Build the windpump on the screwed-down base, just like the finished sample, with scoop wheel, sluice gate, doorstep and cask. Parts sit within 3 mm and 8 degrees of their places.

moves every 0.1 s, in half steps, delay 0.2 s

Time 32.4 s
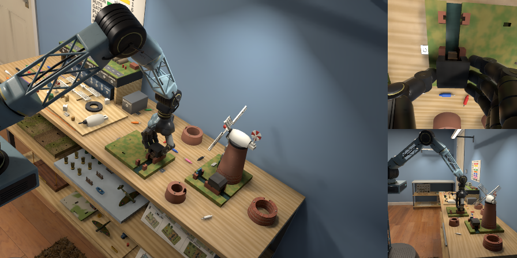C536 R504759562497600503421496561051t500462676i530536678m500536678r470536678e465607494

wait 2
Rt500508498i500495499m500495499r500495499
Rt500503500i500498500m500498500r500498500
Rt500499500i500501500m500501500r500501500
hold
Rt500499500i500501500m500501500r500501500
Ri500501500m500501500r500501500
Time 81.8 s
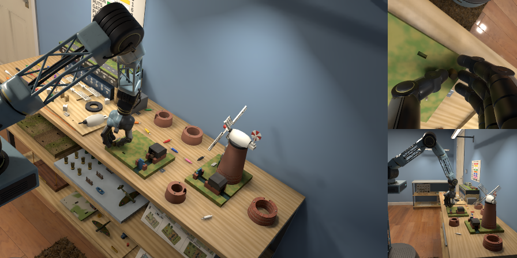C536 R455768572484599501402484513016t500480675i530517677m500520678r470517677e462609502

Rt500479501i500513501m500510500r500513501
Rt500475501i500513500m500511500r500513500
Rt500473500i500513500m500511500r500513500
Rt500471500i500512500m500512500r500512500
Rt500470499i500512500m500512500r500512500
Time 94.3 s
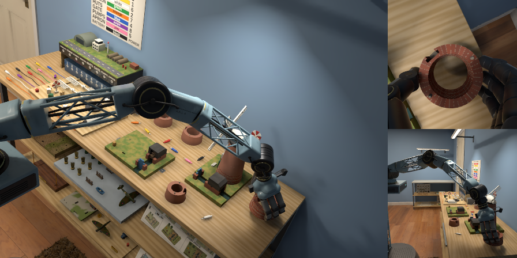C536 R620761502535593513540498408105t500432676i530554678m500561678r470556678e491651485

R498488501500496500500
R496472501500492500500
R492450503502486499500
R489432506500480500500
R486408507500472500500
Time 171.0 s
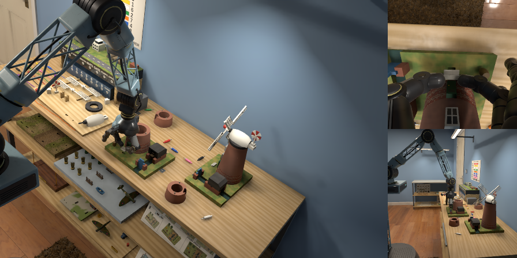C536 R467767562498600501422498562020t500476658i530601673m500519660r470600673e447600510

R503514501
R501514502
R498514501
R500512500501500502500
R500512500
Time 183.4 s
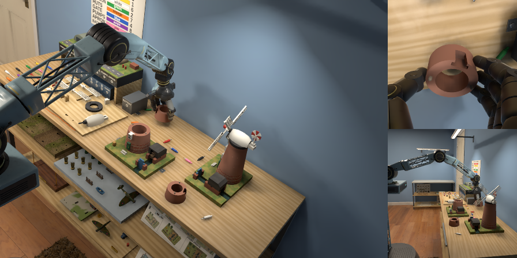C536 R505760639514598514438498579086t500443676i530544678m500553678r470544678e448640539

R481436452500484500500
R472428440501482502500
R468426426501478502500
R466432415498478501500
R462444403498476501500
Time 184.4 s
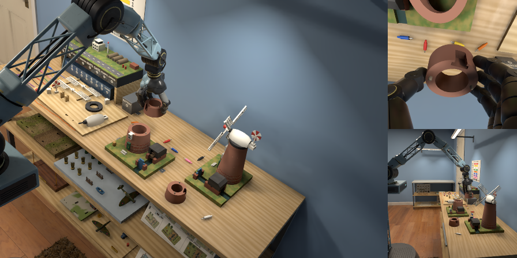C536 R491733606510598519416498555086t500443676i530544678m500553678r470544678e445598509

R466506415499482503500
R472508433498486501500
R480512454498490501500
R486514471499494503500
R495514485
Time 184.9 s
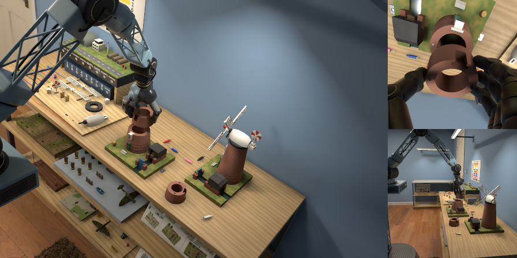C536 R482733583506598520408498540086t500443676i530544678m500553678r470544678e444587493

R500512494
R499508498498500501500
R498506501
hold
hold
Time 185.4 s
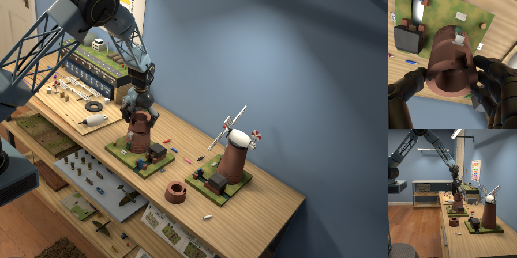C536 R480736578505598519407497538086t500443676i530544678m500553678r470544678e445587492

hold
R499502498
R501506497
R501508496
R501510496501500497500
R499512496
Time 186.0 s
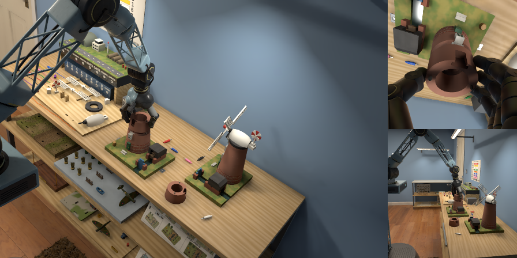C536 R480736578505598519407497538086t500443676i530544678m500553678r470544678e445587492

R497512499
R499512498
R502512499
R500510500
R500508500
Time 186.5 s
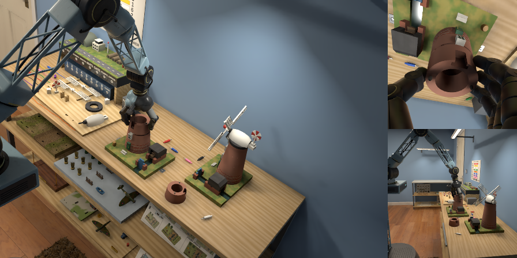C536 R480739578506598520407498538086t500444676i530544678m500553678r470544678e445588493

hold
hold
hold
Rt500525497i500487498m500483498r500488498
Rt500508500i500496500m500494500r500496500
Rt500499500i500501500m500501500r500501500
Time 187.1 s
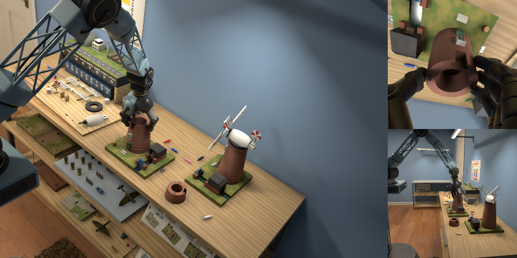C536 R480741578506598519407498538088t500442676i530544678m500553678r470545678e446589494

hold
Ri500501500m500501500r500501500
R500504500t500499500i500501500m500501500r500501500
Rt500498500i500503500m500503500r500503500
Rt500494500i500509500m500507500r500510500
Rt500489500i500517500m500510500r500518500
Ri500516500m500509500r500516500
Rt500495500m500505500
Rt500499500m500501500
Rt500502500i500501500m500499500r500501500
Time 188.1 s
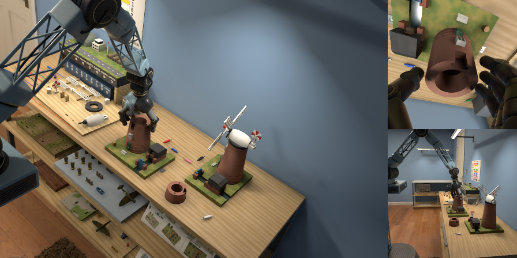C536 R480741578506598520407498538108t500432676i530560678m500564678r470561678e446589494

Rt500502500
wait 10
R500500500
R500494500
R500486500
R498474501
R495464504
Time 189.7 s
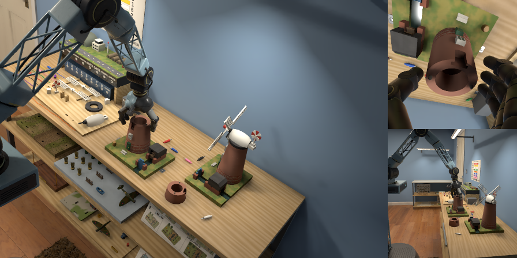C536 R480740578506598520407498538108t500433676i530564678m500565678r470564678e446588494

R491458505
R490458508
R490464508
R490476508
R494490506
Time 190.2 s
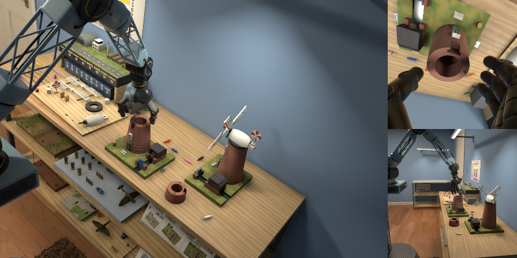C536 R478730579506598520407498538108t500433676i530564678m500565678r470564678e442584490

R497498503
hold
hold
Rt500499500i500504500m500501500r500503500
Rt500492502i500519499m500508501r500519499
Rt500483502i500537493m500517501r500536493
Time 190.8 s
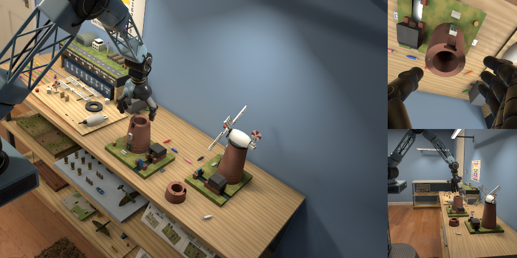C536 R477727580506598520407498538108t500433676i530564678m500565678r470565678e440582489

Rt500479501i500549484m500522500r500549484
Rt500481499i500540482m500518499r500542480
Rt500488498i500525484
Ri500511491r500511491
hold
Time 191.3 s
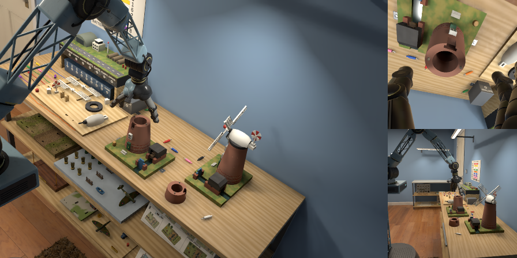C536 R477727580506598520407498538152t500410677i530618663m500589678r470618663e440582489

Rt500499499
R496502501t500503500m500496500
R491500505500502500500t500507500m500493500
R481496513498504501500t500510500m500490500
R469492519499506503500t500511499m500490499
R454492527497508503500t500509499m500490499
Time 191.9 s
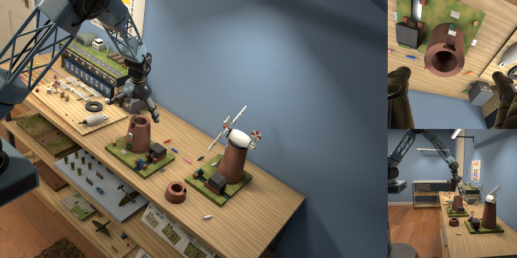C536 R476727580506598520408498538152t500411676i530625657m500587679r470625657e439582490

R444490533496510501500t500508499m500490499
R435490540496512501500t500507500m500490500
R429488544497514503500t500506500m500489500
R428490542497514503500t500507500m500489500
R429492544497512503500t500507499m500488500
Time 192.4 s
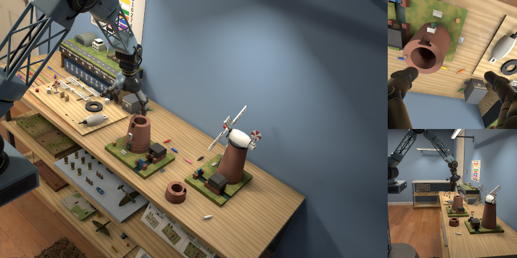C536 R464724587506598517411497545123t500424676i530625657m500571678r470625657e432580495

R427494545495512504500t500508500m500488501
R426496543495514504500t500508500m500488501
R428496542497514503500t500508500m500488500
R428494542497512503500t500509500m500488500
R429496544497512503500t500509500m500489500
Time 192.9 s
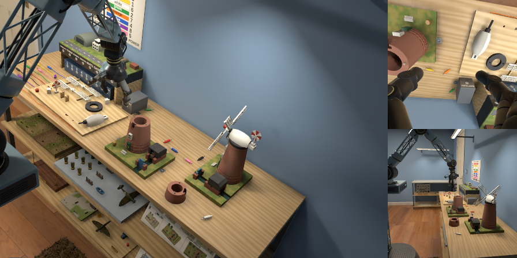C536 R445722598504599513417497556096t500434676i530625657m500553678r470625657e423580504

R427496545497514503500t500510500m500489500
R427498545497514503500t500510500m500488500
R428498542498512505500t500509500m500488500
R428502542498512505500t500510500m500494500
R429502544498514505500t500511500m500495500
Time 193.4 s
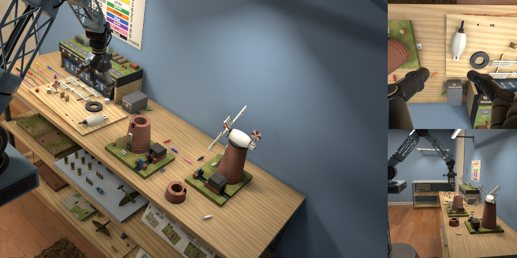C536 R426720609503600509425496566067t500447676i530625657m500537678r470625657e414582513

R427506545497514503500t500512500
R429510544497512503500t500512500
R430516542498512505500t500512500
R432522541499514504500t500506499i500498502m500489497r500498502
R432526541499514504500t500501500i500499500m500499500r500500499
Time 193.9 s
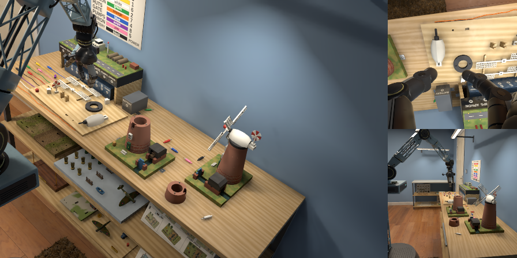C536 R408721621501600506433496574044t500461676i530625657m500528678r470625657e406587522

R432528541499512504500t500502500i500500499m500501500r500500499
R431532539498512505500t500503500i500501499m500505501r500501499
R433534538499514504500
R432536541499514504500
R434536540499512504500
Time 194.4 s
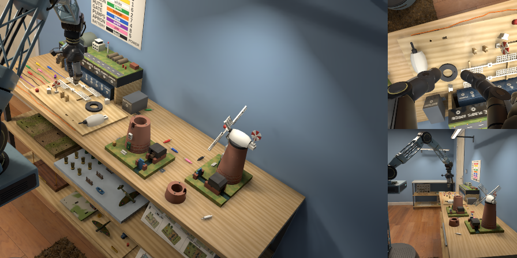C536 R390727631497600504443495582035t500468676i530624657m500526678r470624657e399594533

R435538540499512504500
R437540539499514504500
R437542537500514506500
R439546536500512506500
R442550535499512504500
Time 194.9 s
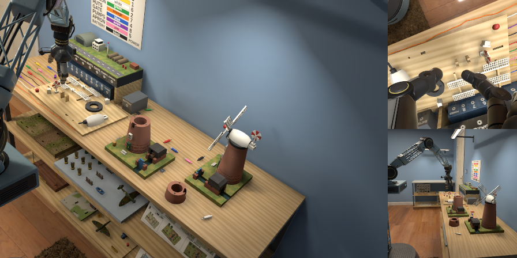C536 R373736641494600503453495588034t500470676i530625657m500527678r470625657e391605544

R444554533499512504500
R449556531502514506500
R456558526502512506500
R467554520501510504500
R474550516501508502500
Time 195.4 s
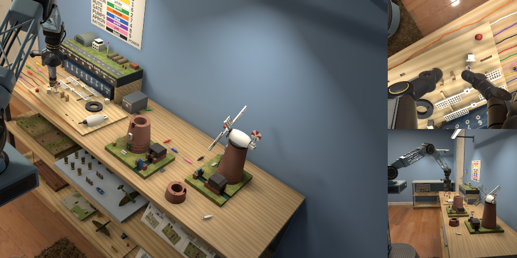C536 R358749650490599503464494593034t500470676i530625657m500527678r470625657e384618553

R484540510501506502500
R491530505
R497518503503502501500
R498510501
R499506498
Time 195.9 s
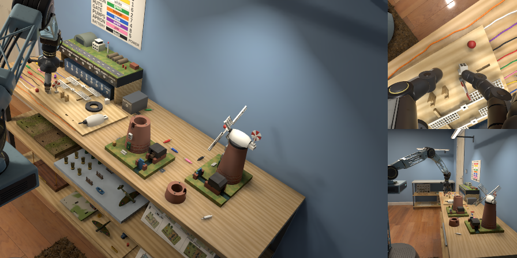C536 R352760654488599503471494595034t500470676i530625657m500527678r470625657e381628558

hold
hold
hold
R498498507500496500500
R496496514500492500500
